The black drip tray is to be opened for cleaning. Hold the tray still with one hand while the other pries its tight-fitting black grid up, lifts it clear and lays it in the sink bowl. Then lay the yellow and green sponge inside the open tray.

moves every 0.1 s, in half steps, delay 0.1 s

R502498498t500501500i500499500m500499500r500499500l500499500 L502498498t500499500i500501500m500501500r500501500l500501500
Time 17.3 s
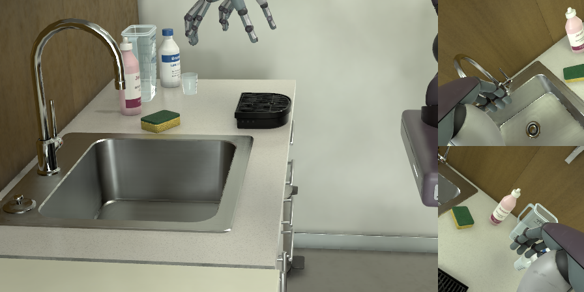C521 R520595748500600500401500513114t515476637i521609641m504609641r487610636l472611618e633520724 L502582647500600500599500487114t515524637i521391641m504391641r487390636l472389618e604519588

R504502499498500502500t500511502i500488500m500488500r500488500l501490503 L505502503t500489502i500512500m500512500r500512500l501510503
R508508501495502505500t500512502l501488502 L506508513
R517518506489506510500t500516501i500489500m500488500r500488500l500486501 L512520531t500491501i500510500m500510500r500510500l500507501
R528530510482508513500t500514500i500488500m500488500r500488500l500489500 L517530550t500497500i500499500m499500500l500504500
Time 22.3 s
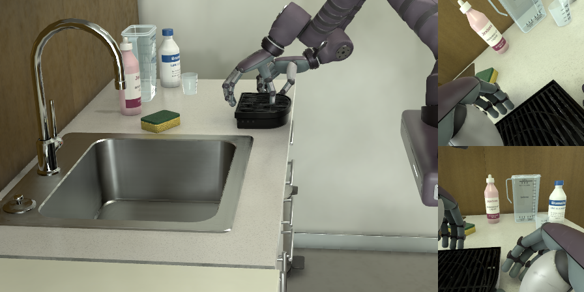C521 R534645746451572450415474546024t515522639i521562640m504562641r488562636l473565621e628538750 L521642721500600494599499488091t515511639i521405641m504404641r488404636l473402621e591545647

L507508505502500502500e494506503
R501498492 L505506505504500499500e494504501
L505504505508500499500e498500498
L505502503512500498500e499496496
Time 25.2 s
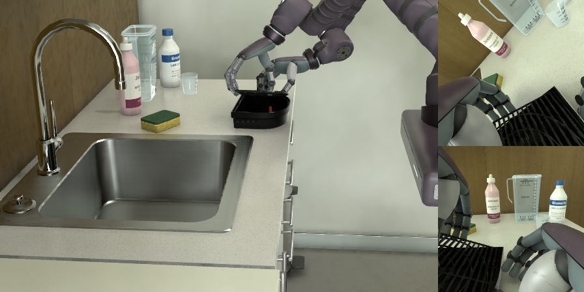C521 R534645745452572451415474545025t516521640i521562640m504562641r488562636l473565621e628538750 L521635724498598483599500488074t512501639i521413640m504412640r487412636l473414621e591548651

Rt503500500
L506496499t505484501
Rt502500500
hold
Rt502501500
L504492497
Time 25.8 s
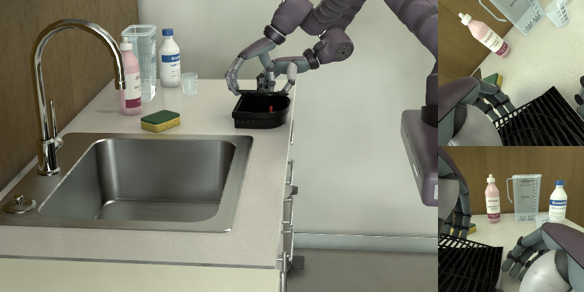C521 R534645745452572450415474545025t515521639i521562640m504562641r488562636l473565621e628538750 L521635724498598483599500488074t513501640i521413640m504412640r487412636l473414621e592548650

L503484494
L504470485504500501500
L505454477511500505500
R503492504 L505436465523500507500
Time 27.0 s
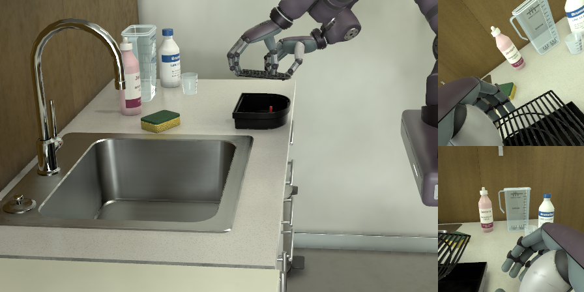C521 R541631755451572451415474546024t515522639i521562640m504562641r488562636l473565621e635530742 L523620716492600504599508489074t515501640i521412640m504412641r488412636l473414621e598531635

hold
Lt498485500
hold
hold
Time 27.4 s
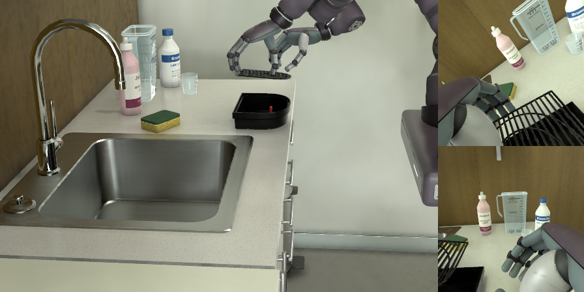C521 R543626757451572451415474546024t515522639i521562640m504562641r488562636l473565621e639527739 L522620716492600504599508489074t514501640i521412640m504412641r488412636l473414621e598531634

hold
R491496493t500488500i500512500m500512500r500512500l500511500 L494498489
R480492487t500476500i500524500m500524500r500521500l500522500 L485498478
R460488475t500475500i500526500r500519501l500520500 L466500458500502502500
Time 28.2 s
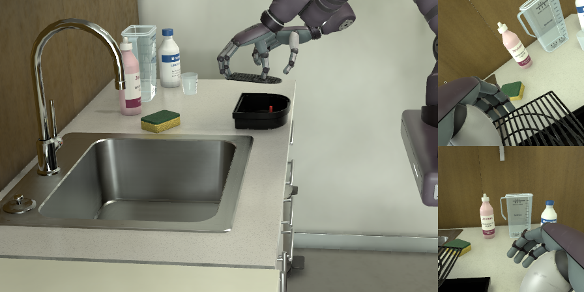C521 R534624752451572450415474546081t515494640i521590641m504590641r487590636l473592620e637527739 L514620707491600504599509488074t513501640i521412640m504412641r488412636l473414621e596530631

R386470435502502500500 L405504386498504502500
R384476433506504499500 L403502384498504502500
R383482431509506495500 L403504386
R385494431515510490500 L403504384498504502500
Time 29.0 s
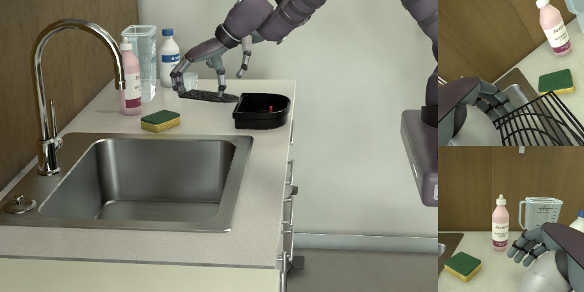C521 R500622734454580461417476550082t515493640i521590641m504590641r487591636l473594621e621531739 L486622675490599503598510485074t513501640i521412640m504412641r488412636l473414621e585531616

R451514468516512488500e435494442 L461508449498502502500
R449512469517510490500e429492423 L461510449
R440514464518512487500e421494410 L454518444
R431514457522514485500e417504409 L449526436
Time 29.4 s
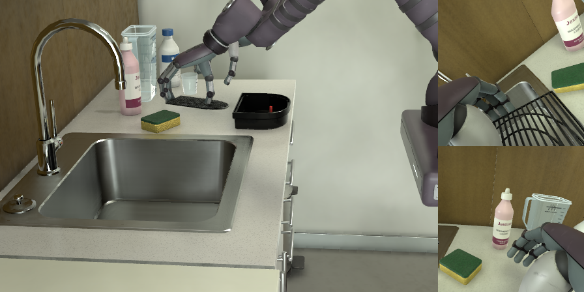C521 R492625729457586471418477552082t515493640i521590641m504590641r487591636l473594621e612531732 L479623667490599502598511484074t513501640i521412640m504412641r488412636l473414621e582533613

R420518450526518482500e410518416 L444540431
R407522444531520479500e400538419 L441558427502500498500
R394528438533522477500e388556419 L442580431504500497500
R388532433537524475500e379578416 L449602438505500493500
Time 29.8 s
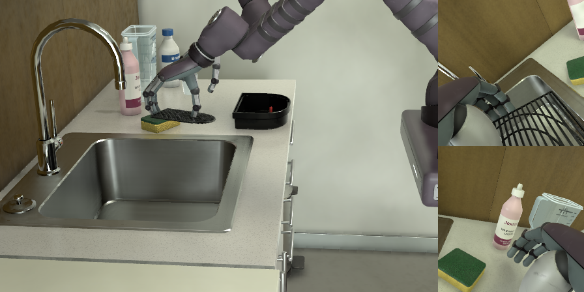C521 R480629723464592486421478557082t515493640i521590641m504590641r487591636l473594621e599533720 L470630658490599502598510484074t513501640i521412640m504412641r488412636l473414621e577536610

R389534431535524475500e377592414 L459616451507500493500
R400532433533522477500e387602417 L473630465511502490500
R415528443528518480500e403602425 L483638476512502488500
R435522456520514485500 L490644483512502486500
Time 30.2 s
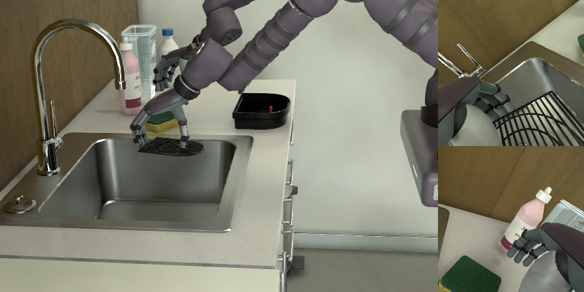C521 R464634715476597506425478562082t515493640i521590641m504590641r487591636l473594621e582545708 L464648651494600506598507483074t513501640i521412640m504412641r488412636l473414621e569545611

R457516470515510490500 L492644485514500486500
L494642487512500486500
R491504491 L494632489512500488500e449598513
L495618493509500491500e457592510
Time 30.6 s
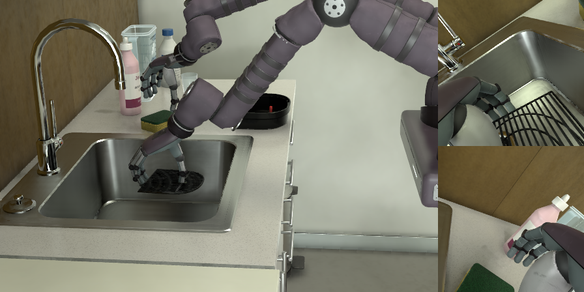C521 R457637711483597515427477564082t515493640i521590641m504590641r487591636l473594621e572556700 L463670649502599512599500483074t513501640i521412640m504412641r488412636l473414621e561558615

L497604492507500493500e468584515
L499586496e477572523
L502570498e483562527
L502554500502500500500e492550529
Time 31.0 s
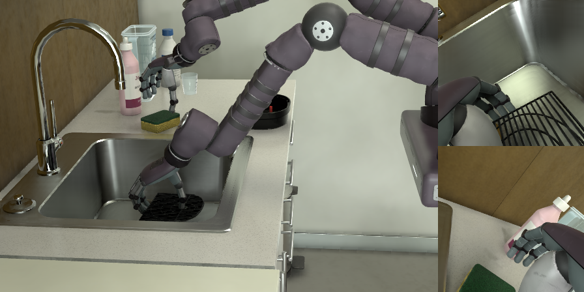C521 R457637711483597515427477564082t515493640i521590641m504590641r487591636l473594621e572557699 L462686648506599516598497483074t513501640i521412640m504412641r488412636l473414621e555571617

L502542500
L502530500
L502520500
hold
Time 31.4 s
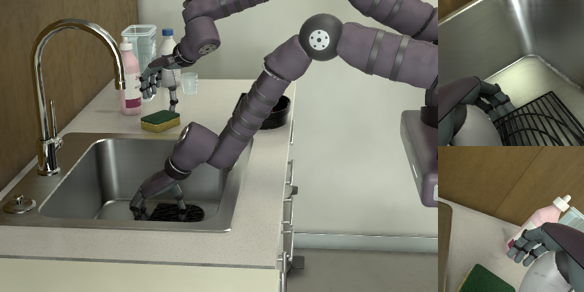C521 R457637711483597515427477564082t515493640i521590641m504590641r487591636l473594621e572557700 L462693648507598517598496483074t513501640i521412640m504412641r488412636l473414621e555577621

hold
hold
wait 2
L504500499
R504498501 L506502499
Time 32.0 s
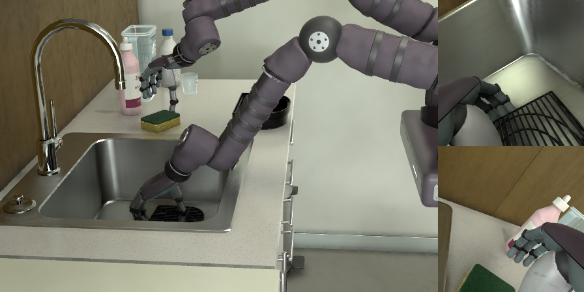C521 R457637711483597515427477564082t515493640i521590641m504590641r487591636l473594621e572557700 L462693648506598517598497483074t513501640i521412640m504412641r488412636l473414621e554578622

hold
hold
hold
R502498500
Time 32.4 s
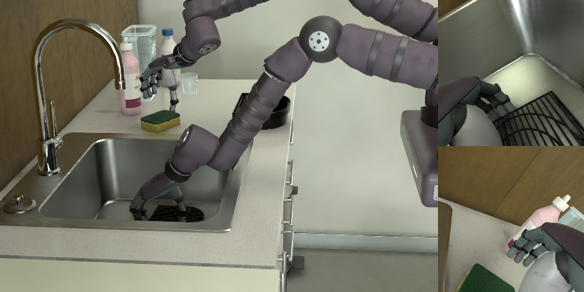C521 R457637711483597515427477564082t515493640i521590641m504590641r487591636l473594621e572557700 L462694648506598517598497483074t513501640i521412640m504412640r488412636l473414621e555578623

hold
hold
R502508498 Lt500491501i500506500m500503500r500501500
R504520497 Lt500498500i500501500m500501500r500501500
R504536497 Lt500501500i500498500m500498500r500498500l500498500
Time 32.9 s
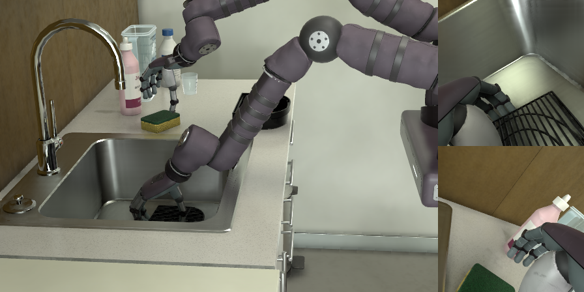C521 R457637711483597515427477564082t515493640i521590641m504590641r487591636l473594621e572557700 L462694648506598517598497483075t513502640i521412641m504412640r488412636l473414621e555578623

R504548497 Lt500503500i500496500m500496500r500496500l500496500
R502552498 L504496501t500509500i500492500m500492500r500492500l500489500
R502550498 L504488501t501510500i500494500m500490501r500494500l500490500
R502540498 L504474501t502506500i500497500m499491501r500497500
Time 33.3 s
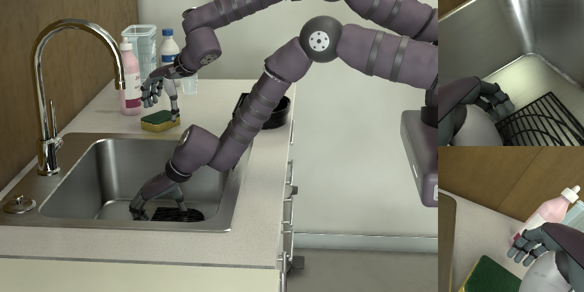C521 R457644710483597515427477564082t515493640i521590641m504590641r487591636l473594621e570559699 L462694648506598517598497483087t513509640i521406641m505407640r488406636l473406621e555578623

R504530499 L504456501498500500500t501501500m499495500
L506432501497500505500t501499500i500501500m500502500
L508410503495500507500m500504500
R502502500 L511388507491500509500
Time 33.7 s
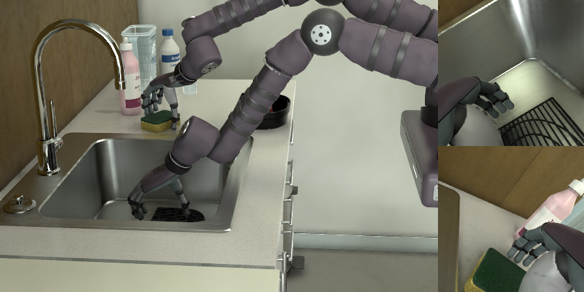C521 R457649710483597515427477564082t515493640i521590641m504590641r487591636l473594621e569562698 L462687648505599516599497483093t515512640i521405641m504402641r488404636l473402621e555574621

L511370509489500512500m500502500
L514360510488500512500
L516354510488500514500
L517352508488498514500
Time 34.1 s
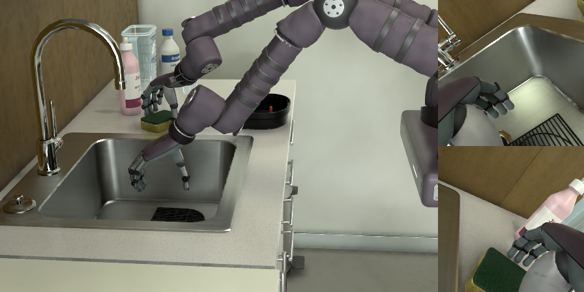C521 R457649710483597515427477564082t515493640i521590641m504590641r487591636l473594621e569562698 L463668650499599511599502483091t515512640i521405641m504405641r488404636l473402621e562561624

Rt499501500 L521352507488498514500
L531356504488498512500e560408463
L542362498489500510500
L559370490493500507500
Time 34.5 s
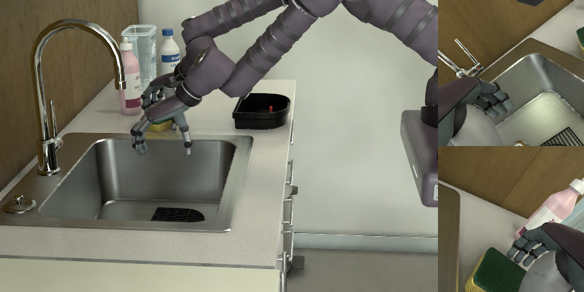C521 R457649710483597515427478564081t515493640i521590641m504590641r487591636l473594621e569562698 L465646650492600504598508484091t515512640i521405641m504405641r488404636l473402621e572546623

L572378484
Rt500501500 L578392481
L576408479
Rt500501499 L562432481
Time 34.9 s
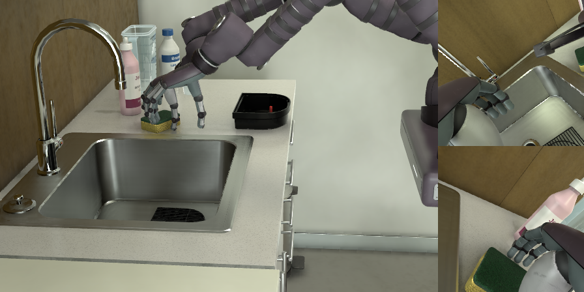C521 R457649710483597515427478564081t515494640i521590641m504590641r487591636l473594621e569562698 L475628648489599502598511484091t515512640i521405641m504405641r488404636l473402621e583533614

L548450485
hold
L518484496
L508494497
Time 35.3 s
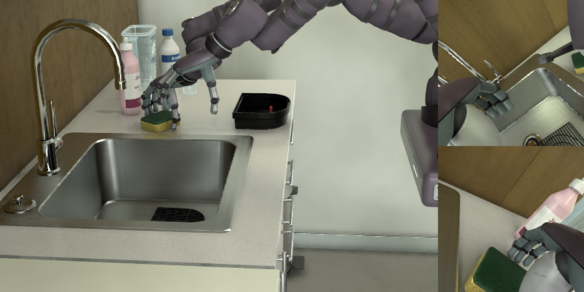C521 R457649711483597515427477564080t515494639i521590641m504590641r487591636l473594621e569562698 L482620646490599502598511483091t515512640i521405641m504405641r488404636l473402621e590526607

Rt499499501
hold
hold
Rt500499500
hold
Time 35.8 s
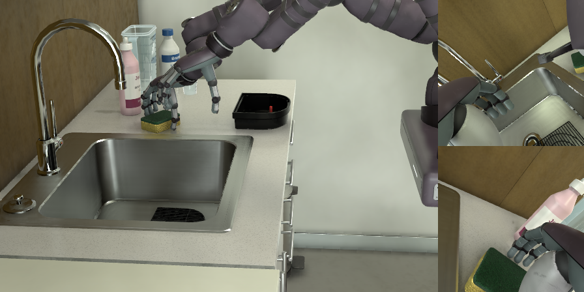C521 R457649710483597515427477564080t515495640i521590641m504590641r487591636l473594621e569562698 L482620646490599502598510483091t515512640i521405641m504405641r488404636l473402621e591525606

Rt500498500
L500496502
hold
hold
Rt500498499
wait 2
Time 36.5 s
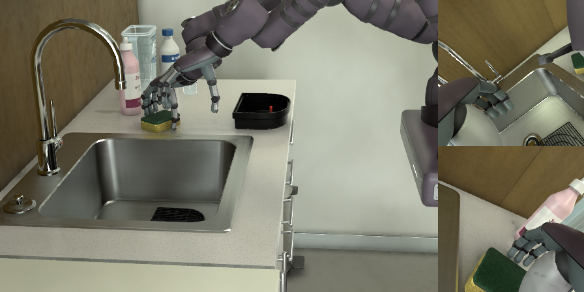C521 R457649710483597515427477564081t515494640i521590641m504590641r487591636l473594621e569562698 L482620646490599502598510483091t515512640i521405641m504405641r488404636l473402621e590526605

Rt501498500
Rt500512500i500488500m500488500r500488500l500489500
hold
Rt500511500i500488500m500488500r500488500l500489500
Rt500508500r500495500l500496500
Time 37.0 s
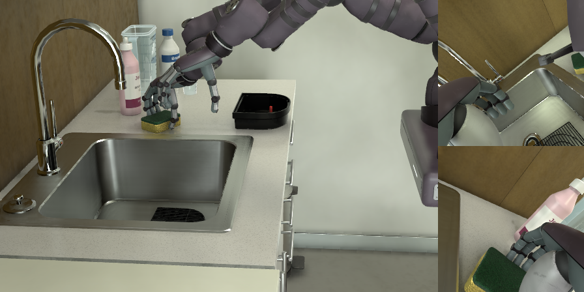C521 R457650710483597515427477564061t515503639i521580641m504580641r487580636l473583621e569562698 L482620646490599502598510483091t515512640i521405641m504405641r488404636l473402621e590526605

Rt500508500i500494499m500494499r500495500l500496500
Rt500499500i500498499m500498499r500493500l500493500
Rt500504500i500495499m500496499r500492500l500492500
Rt500510500i500492499m500495499l500494500
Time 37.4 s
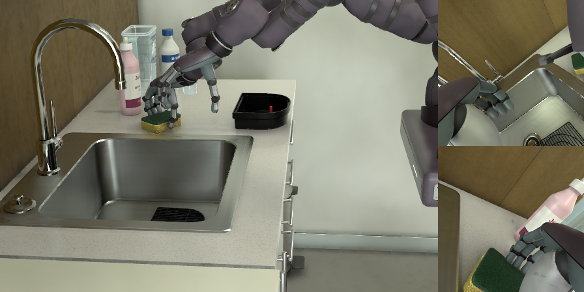C521 R457649710483597515427477564056t515504640i521576640m504575641r487574636l473576621e569562698 L482620646490599502598510483091t515512640i521405641m504405641r488404636l473402621e590526605

Rt500513499i500492499
Rt500513499i500492499m500495499r500496500l500497500
Rt500512499i500492499m500494499r500495500l500496500
Rt500511499m500494499r500494499l500496500
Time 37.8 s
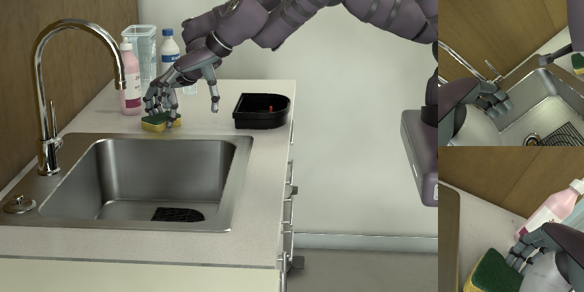C521 R457649710483597515427477564044t516511639i521570640m504571640r487570637l473570621e569562698 L482620646490599502598510483091t515512640i521405641m504405641r488404636l473402621e590526605

Ri500493499m500495499r500494499l500496500
Rt500507500i500495500m500496500r500494499l500496500
Rt499505500i500496500
Rt499504500m500497500r501495500l500498500
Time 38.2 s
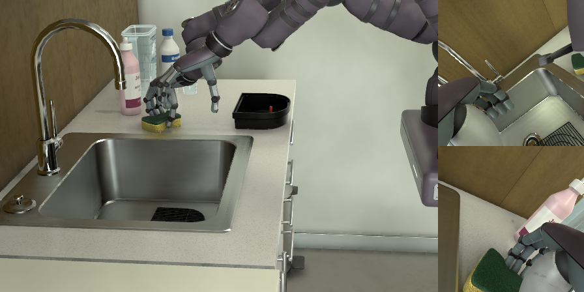C521 R457649710483597515427477564040t516512640i521567640m504568640r487565636l473565621e569562698 L482620646490599502598510483091t515512640i521405641m504405641r488404636l473402621e590526605

Rt499504500m500497500l500498500
Rt499504500i500497500
R502494500t499504500i500498500
R502484500
R502466500t499504499
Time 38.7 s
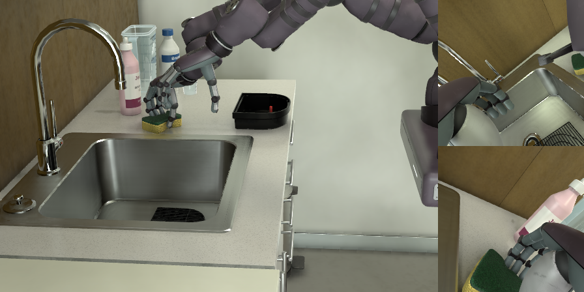C521 R457649710483597515427477564043t516509640i521567641m504567641r488563637l473563621e569562698 L482620646490599502598510483091t515512640i521405641m504405641r488404636l473402621e590526606

R502446500
R502428500
R502420500
R504424499
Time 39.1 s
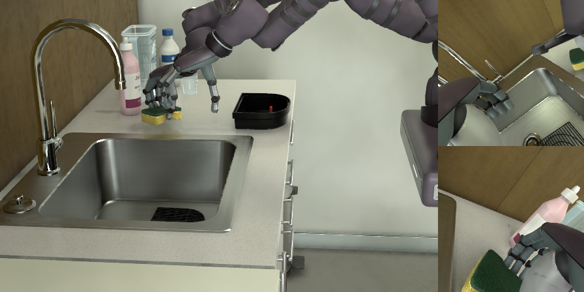C521 R457642710483597515427477564043t516509640i521567641m504567641r488563637l473563621e570559699 L482620646490599502598510483091t515512640i521405641m504405641r488404636l473402621e590526605

R504436499
R504456499
R502474500
hold
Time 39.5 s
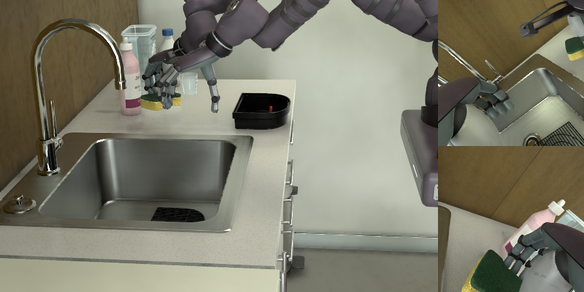C521 R457633710483597515427477564043t516509640i521567641m504567641r488563637l473563621e573555701 L482620646490599502598510483091t515512640i521405641m504405641r488404636l473402621e590526605

Rt499504500
R502496500
hold
hold
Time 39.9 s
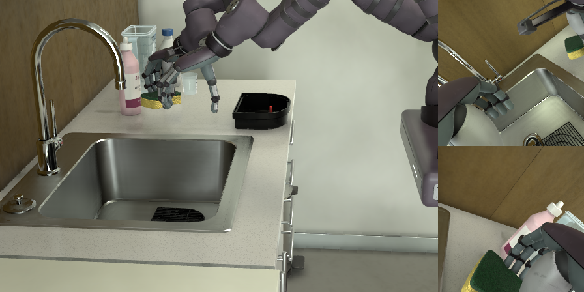C521 R457632710483597515427477564044t515507640i521567641m504567641r488563637l473563621e573555701 L482620646490599502598510483091t515512640i521405641m504405641r488404636l473402621e590526605

R514496502500496500500
R531494508500494500500
R561488516500486500500e545440518
R590484522500480500500
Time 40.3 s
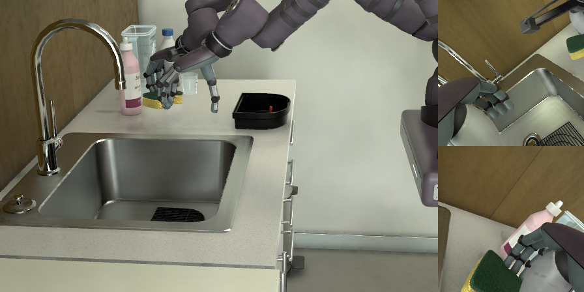C521 R459632711483597515426477563045t515507640i521567641m504567641r488563637l473563621e574553701 L482620646490599502598510483091t515512640i521405641m504405641r488404636l473402621e590526605

R613482529500476500500
R629482530500472500500
R636482534498470498500
R638482533498470498500
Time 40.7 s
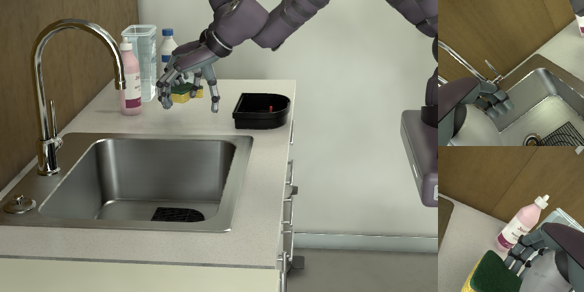C521 R475629715480597513419476553045t515507640i521567641m504567641r488563637l473563621e586540706 L482620646490599502598510483091t515512640i521405641m504405641r488404636l473402621e590526605

R638482533500470498500
R636484532500472498500
R631494530500476498500
R625504529500480498500
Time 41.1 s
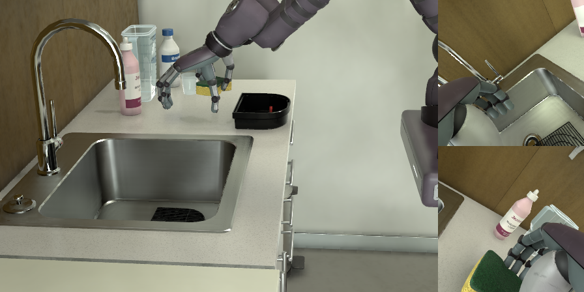C521 R495627720479597509411477540045t515507640i521567641m504567641r488563637l473563621e603528714 L482620646490599502598510483091t515512640i521405641m504405641r488404636l473402621e590526605

R619520528
R610532525 L502500498
R602540522
R588544520
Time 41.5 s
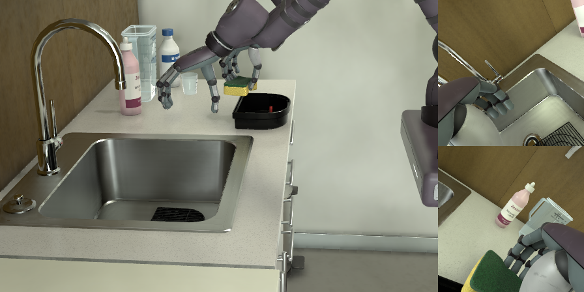C521 R513629724478597508409477534045t515507640i521567641m504567641r488563637l473563621e617523718 L482620646490599502598510483091t515512640i521405641m504405641r488404636l473402621e590526605

R567544515500500500500
R546546510
R527548504
R514548500
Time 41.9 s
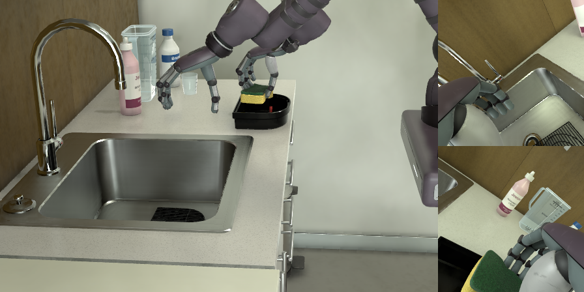C521 R523636727479597508409477533045t515507640i521567641m504567641r488563637l473563621e621522719 L482620646490599502598510483091t515512640i521405641m504405641r488404636l473402621e590526605

R506548499
R502544498
R502536498
R502526498
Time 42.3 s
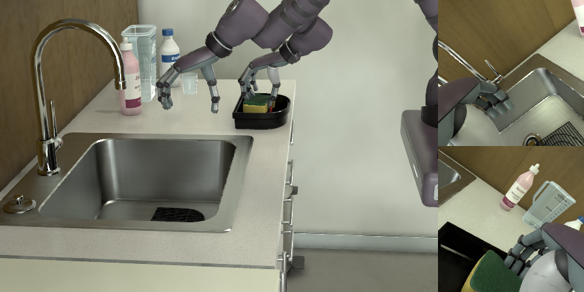C521 R524644727479597508408477533045t515507640i521567641m504567641r488563637l473563621e616524720 L482620646490599502598510483091t515512640i521405641m504405641r488404636l473402621e590526606

R502514500
hold
R502502500
hold
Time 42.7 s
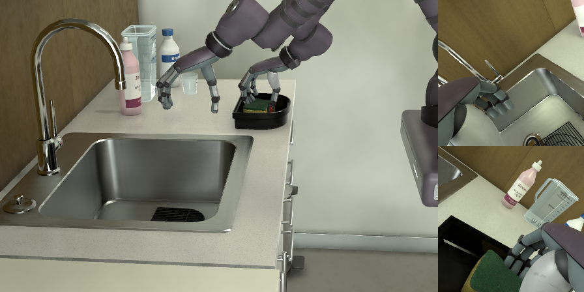C521 R524646727479597508409477533045t515507640i521567641m504567641r488563637l473563621e613525720 L482620646490599502598510483091t515512640i521405641m504405641r488404636l473402621e590526606

hold
hold
Ri500498499m500499499
Rt500502500i500503500m500503500r500503500l500506500
Rt500497500i500510500m500511500r500512500l500513501
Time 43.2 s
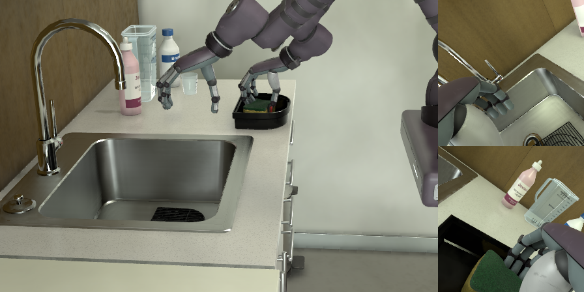C521 R524647727479597508409477533045t515507640i521568641m504567641r488563637l473563621e613525720 L482620646490599502598510483091t515512640i521405641m504405641r488404636l473402621e590526605

Rt499494500i500514500m500515500r500514500l500519500
Rt499494499i500512499m500513499r500514499
Rm500509499r500513498l500511499
Ri500502500m500503500r500508499
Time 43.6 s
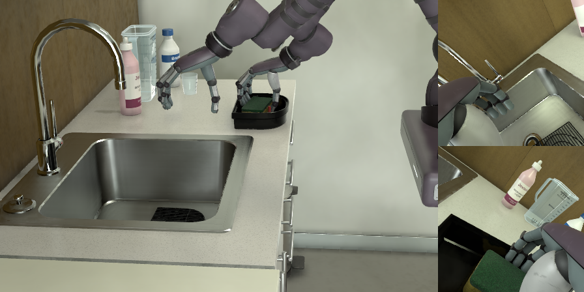C521 R524647727479597508409477533068t515500640i521583641m504583640r487581636l473583621e613525720 L482620646490599502598510483091t515512640i521405641m504405641r488404636l473402621e590526605

Rr500502500
Rt500501500m500498500
Rr500498500
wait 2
R504496497
R504494497
R506490497
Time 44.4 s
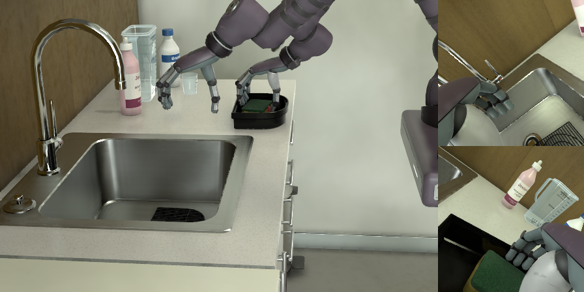C521 R524647727479597508409477533068t515500639i521584641m504584640r487584636l473587621e613525720 L482620646490599502598510483091t515512640i521405641m504405641r488404636l473402621e590526605

R506482497
R508474497
R510460497
R512446496
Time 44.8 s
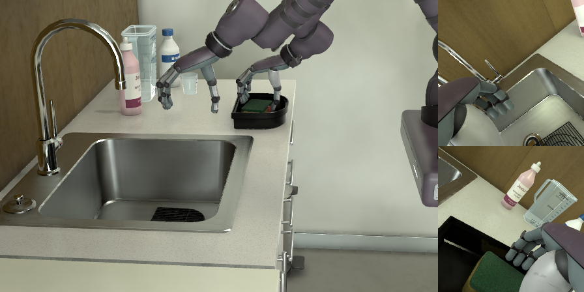C521 R524645727479597508409477534068t515500639i521584641m504584640r487584636l473587621e615524720 L482620646490599502598510483091t515512640i521405641m504405641r488404636l473402621e590526605

R522428495
R533414493
R549400491
R561392489
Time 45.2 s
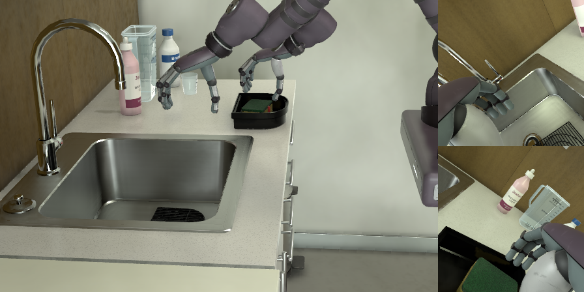C521 R527636726479597508409477534068t515500639i521584641m504584640r487584636l473587621e624521720 L482620646490599502598510483091t515512640i521405641m504405641r488404636l473402621e590526605

R567392489
R567398489
R555416490
R543438492
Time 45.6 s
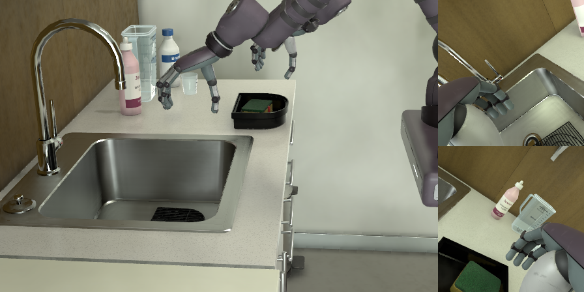C521 R536620725478597508409477534068t515500639i521584641m504584640r487584636l473587621e645519723 L482620646490599502598510483091t515512640i521405641m504405641r488404636l473402621e590526605

R525462494
hold
hold
R504496499
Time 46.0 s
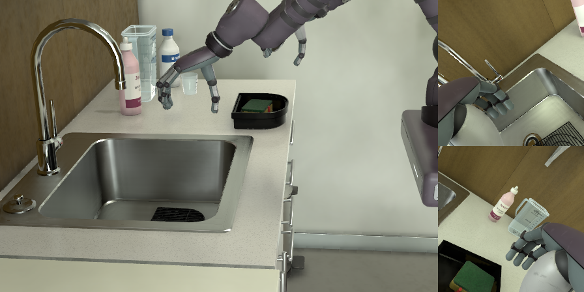C521 R541612724478597508409477533068t515500639i521584641m504584640r487584636l473587621e655520725 L482620646490599502598510483091t515512640i521405641m504405641r488404636l473402621e590526605

hold
hold
hold
hold
